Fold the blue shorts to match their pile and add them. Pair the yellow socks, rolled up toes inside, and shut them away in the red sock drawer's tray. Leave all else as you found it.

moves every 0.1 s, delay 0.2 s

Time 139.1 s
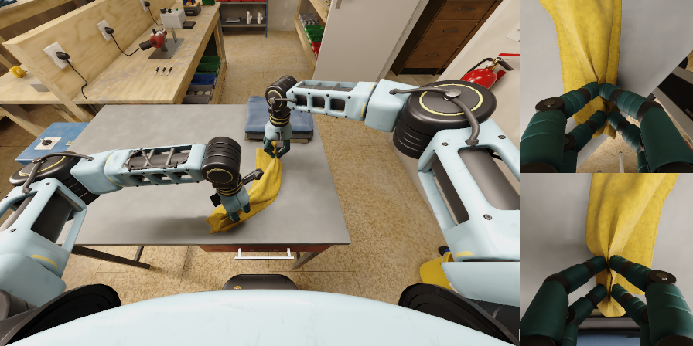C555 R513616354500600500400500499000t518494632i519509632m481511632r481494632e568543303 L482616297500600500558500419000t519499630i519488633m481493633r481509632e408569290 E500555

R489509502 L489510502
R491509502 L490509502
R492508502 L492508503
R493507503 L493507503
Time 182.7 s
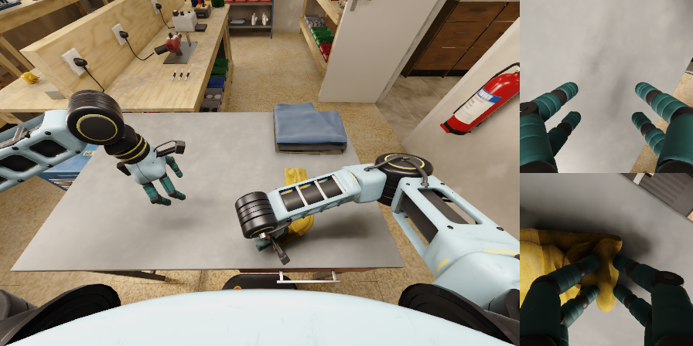C555 R509630285518598511417521449009t519487630i519513631m481514631r481485631e573575298 L443598305514599500535495406058t519537631i519463631m481463631r481538631e377555257 E500555

R503503500t500505500i500495500m500495500r500505500
Ri500494500m500494500r500505500
Rt499500500i500493499m500494499r500505500
Rt500499500i500494499m500493499r500501500
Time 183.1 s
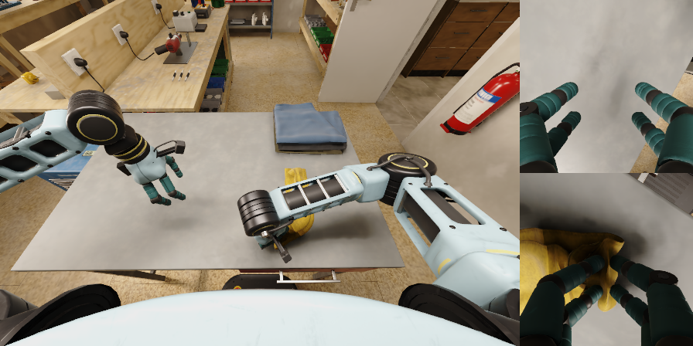C555 R509630285518598511417521449003t519491631i519511632m481511632r481488631e574575298 L443598305514599500535495406058t519537631i519463631m481463631r481538631e377555257 E500555

Ri500497498m500492498
Rt500510496i500484492m500485493r500515493
Rt500520490i500469481m500471482r500530483
Rt500528482i500459467m500461468r500541469
R503501500499500501500t500528482i500459467m500461468r500541469
R504497501
